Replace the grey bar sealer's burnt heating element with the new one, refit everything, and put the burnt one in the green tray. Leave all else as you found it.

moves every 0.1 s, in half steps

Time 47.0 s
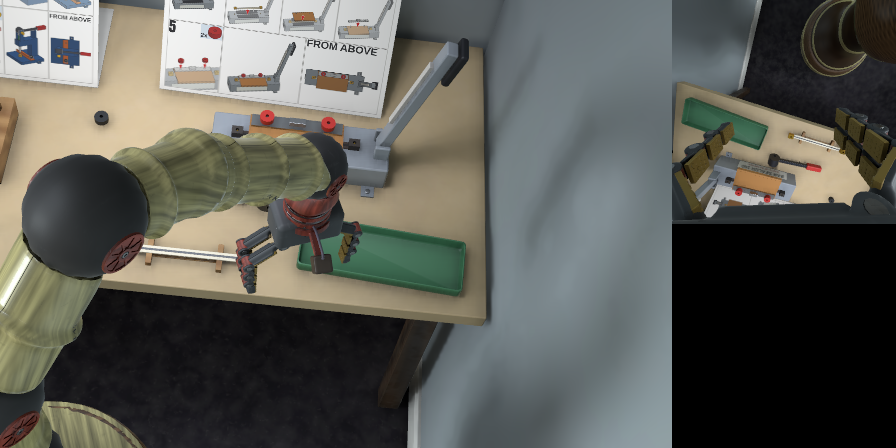C560 R525846427501600500405501469132e468713368

R499496499500500500460
R497502511500506500460
R494510534500514500460
R492518559500524500500
R490524581501534499460
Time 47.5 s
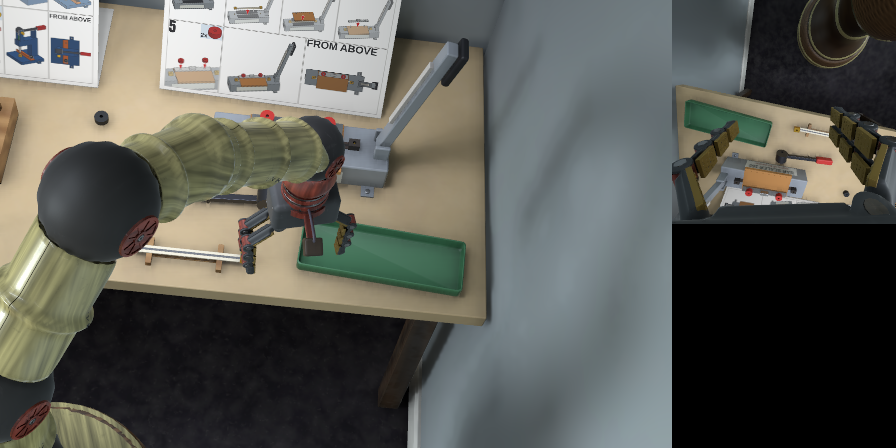C560 R524849437501600499402500483118e471715373

R488528592501542499460
R488528595501548501460
R489526593503554500460
R488528592503556500460
R488528592503558500460
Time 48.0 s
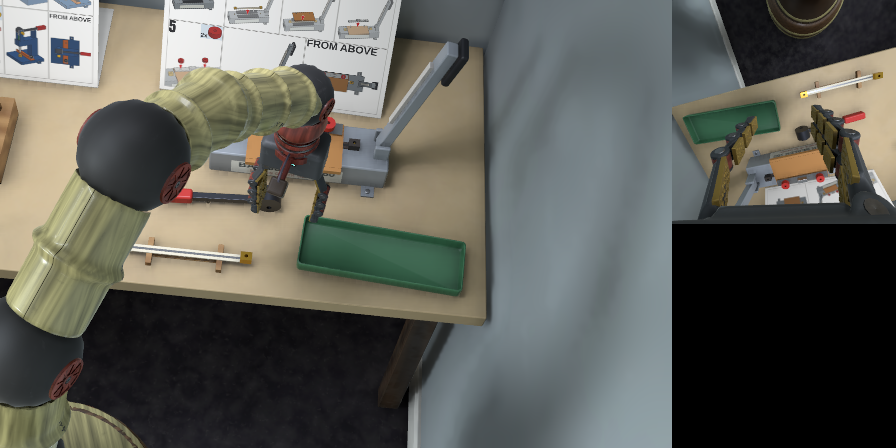C560 R521858464500600499405500531072e476725392

R489530593503560500461
R489530593503562500500
R489530593501562499500
R488530595501562499500
R486530593503562500500
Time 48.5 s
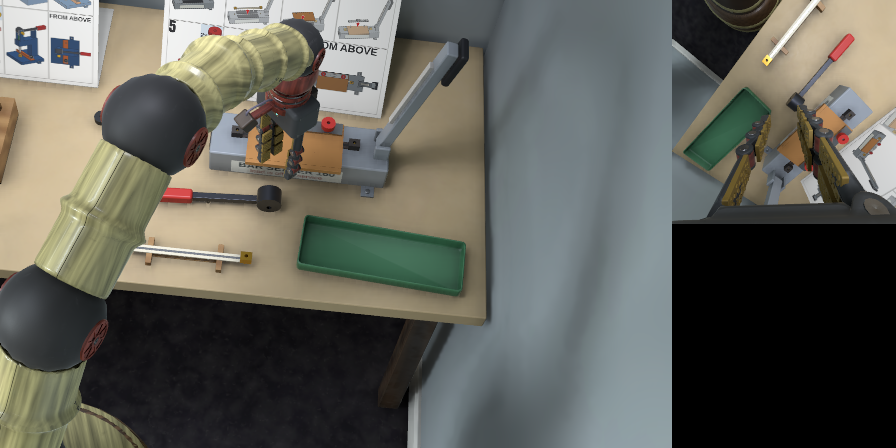C560 R518867491500600499438501579038e479740411

R488530592503560500500
R491530592503558500500
R491534592503556500500
R489536593504552499500
R489536585503546497500
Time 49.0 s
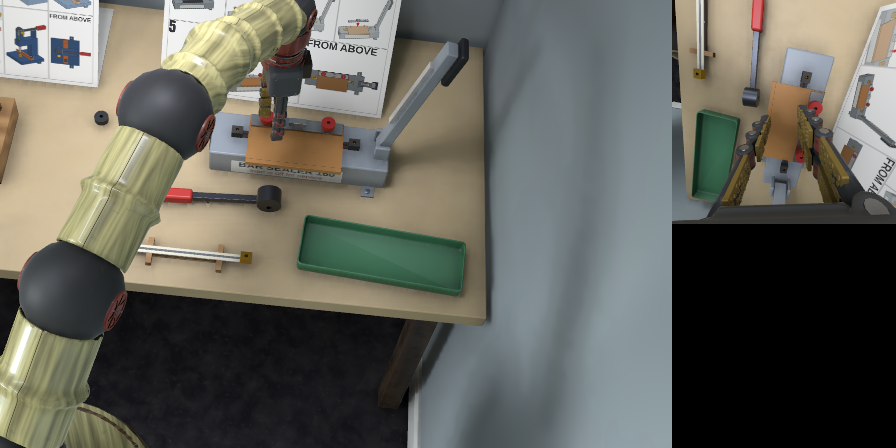C560 R516877517500600499486501599038e480760428

R489534576501538499500
R493532558503528500500
R496530535503518500500
R499518516503510500500
hold
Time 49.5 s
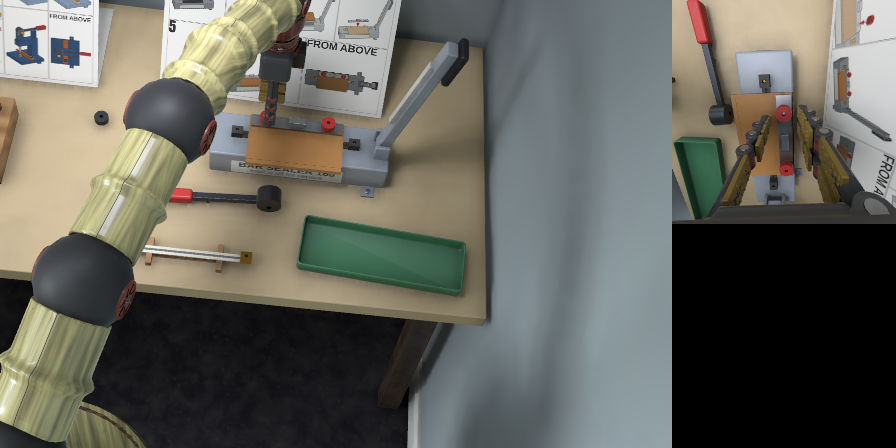C560 R514886529500600499506501600038e480777437

hold
R499496496
hold
hold
hold
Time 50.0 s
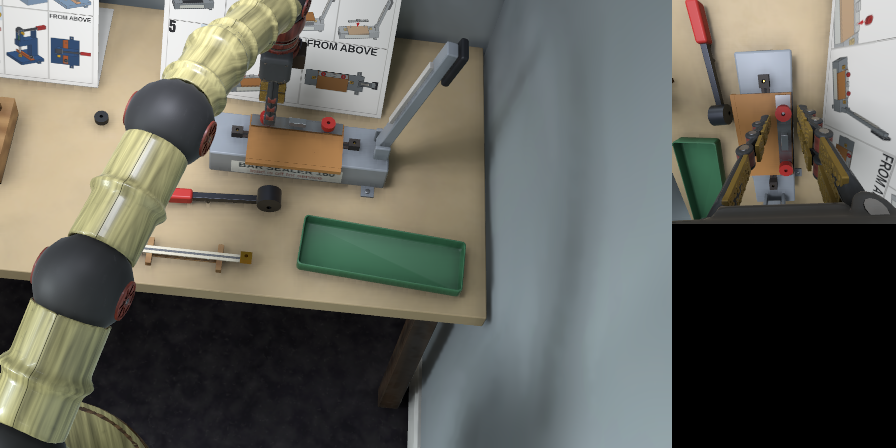C560 R514886529500600500506500600038e480777437

R497492494
hold
hold
hold
R499498499
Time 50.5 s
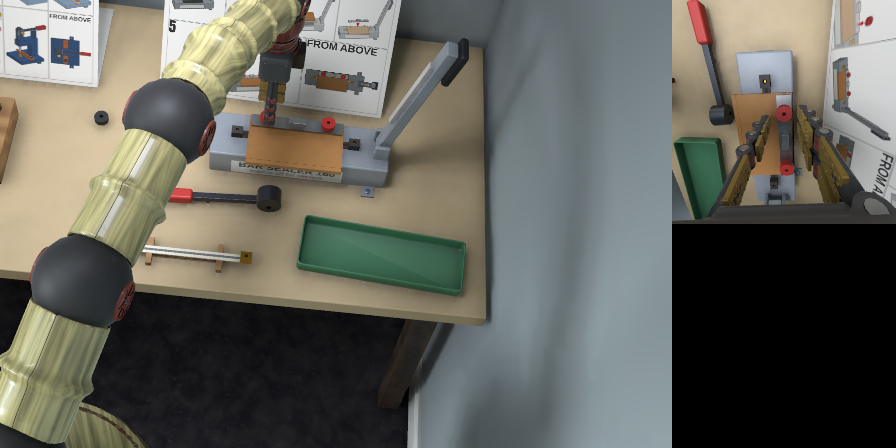C560 R514885528500600500505500600038e480776437

R497508497
R494516497501498499500
R496518496
R497514497
R499512496
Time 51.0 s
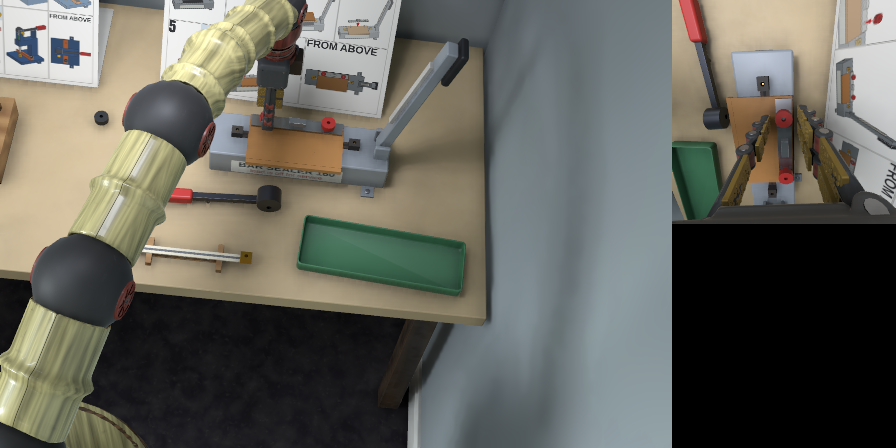C560 R514890529500600500505500600038e480778438

R499510496
R499504496
R499500496
hold
hold
R499496499
